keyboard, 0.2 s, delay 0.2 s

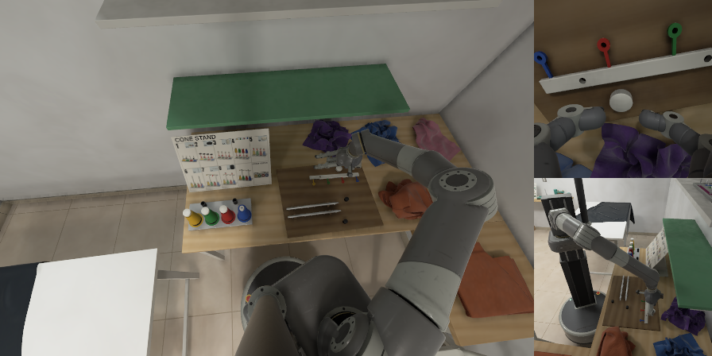R 380 935 524, 2 99 17, -99 -1 16, 38, tips 0 -32 158, 30 125 157, 0 29 160, -30 123 159. Base. Head 59 64. Camera 977, 0 90 44, 100 0 0

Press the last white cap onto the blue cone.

> f2
